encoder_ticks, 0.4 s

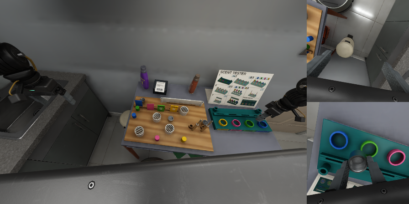R joints 93 78 -123 66 -63 13 57, 368 -724 119, 0 1 -100, -40 92 1, 38. L joints 135 56 -130 125 -76 19 150, 415 395 338, 0 0 -100, 4 100 0, 110. Torso joints 886. Base. Camera 122 -5 711, 57 -4 -82, -8 -100 0
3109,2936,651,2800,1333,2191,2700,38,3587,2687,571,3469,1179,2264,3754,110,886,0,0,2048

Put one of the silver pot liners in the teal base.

3006,2895,627,2615,1412,2315,2613,0,3587,2688,570,3469,1179,2263,3753,110,886,0,0,2048
